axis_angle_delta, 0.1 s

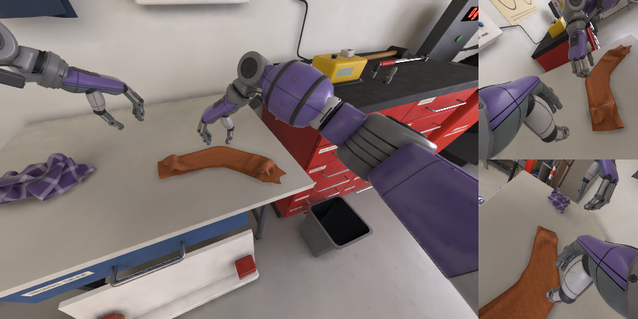R 583 67 180, 0 1 -100, 1 100 1, 44, tips 15 17 124, 21 76 125, 4 76 125, -13 76 122. L 558 291 269, 7 -6 -100, -70 71 -9, 35, tips 15 -21 124, 21 -72 125, 4 -72 125, -13 -73 121. Base. Head 0 46. Camera 190 0 499, 70 0 -72, 0 -100 0

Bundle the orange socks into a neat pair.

right position: -0.1 -0.1 -0.4; rotation: 0.14 -0.61 -0.78 0.1; gripper: 4.4; thumb: 0.0 0.0 0.0; index: 0.0 0.0 0.0; middle: 0.0 0.0 0.0; ring: 0.0 0.0 0.0
left position: 0.0 0.0 0.0; rotation: 0.63 -0.33 0.70 0.1; gripper: 3.5; thumb: 0.0 0.0 0.0; index: 0.0 0.0 0.0; middle: 0.0 0.0 0.0; ring: 0.0 0.0 0.0
base: 0.0 0.0 0.0
head: 0.1 0.0
